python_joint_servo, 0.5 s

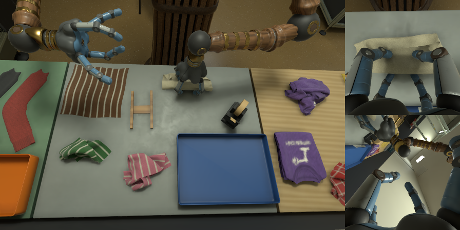R joints 103 52 -106 107 140 -79 -92, 458 -265 330, 0 100 0, -1 0 100, 25, tips 0 -23 179, 139 0 161, 0 22 179, -139 0 161. L joints 44 42 -114 114 37 -94 34, 414 7 20, 0 0 -100, -70 71 0, 80, tips 0 50 179, 51 0 178, 0 -50 179, -50 0 179. Torso joints 478. Base. Camera 890 -125 800, -37 7 -93, 1 100 7
right.servo_j([1.793, 0.912, -1.852, 1.863, 2.439, -1.386, -1.613])
right.gripper.move(0.025)
right.move_thumb(0.000, -0.023, 0.179)
right.move_index(0.139, 0.000, 0.161)
right.move_middle(0.000, 0.022, 0.179)
right.move_ring(-0.139, 0.000, 0.161)
left.servo_j([0.763, 0.728, -1.986, 1.995, 0.654, -1.635, 0.597])
left.gripper.move(0.080)
left.move_thumb(0.000, 0.050, 0.179)
left.move_index(0.051, 0.000, 0.178)
left.move_middle(0.000, -0.050, 0.179)
left.move_ring(-0.050, 0.000, 0.179)
torso.move(0.478)
base.move(0.000, 0.000, 0.000)

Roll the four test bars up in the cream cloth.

right.move_index(0.140, 0.000, 0.160)
right.move_ring(-0.140, 0.000, 0.160)
left.servo_j([0.762, 0.727, -1.986, 1.994, 0.654, -1.635, 0.597])
left.gripper.move(0.063)
left.move_thumb(0.000, 0.040, 0.179)
left.move_index(0.043, 0.000, 0.178)
left.move_middle(0.000, -0.042, 0.179)
left.move_ring(-0.040, 0.000, 0.179)
